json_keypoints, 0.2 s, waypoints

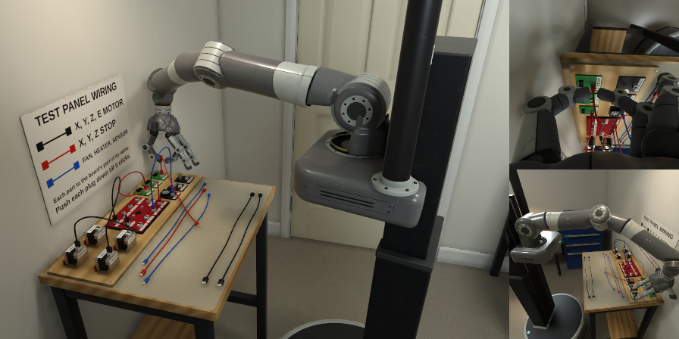R 768 -92 62, -6 21 -97, -98 -22 1, 10, tips 0 -18 158, 30 112 167, 0 15 161, -30 110 168. Base. Camera -155 898 694, 43 -78 -45, -88 -48 -1
{"arm": {"points": [775.2, -117.9, 179.4, 782.4, -88.9, 62.2, 753.6, -95.5, 62.6], "thumb": [0.0, -17.9, 157.9], "index": [30.3, 112.0, 167.1], "middle": [0.0, 14.9, 160.7], "ring": [-30.3, 109.9, 168.2]}, "base": [0.0, 0.0, 0.000]}

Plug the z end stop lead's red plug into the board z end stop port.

{"arm": {"points": [776.9, -124.7, 225.4, 783.4, -95.7, 108.3, 755.4, -102.5, 108.6], "thumb": [0.0, -17.6, 157.9], "index": [30.3, 123.5, 158.3], "middle": [0.0, 14.8, 160.1], "ring": [-30.3, 122.8, 158.7]}}
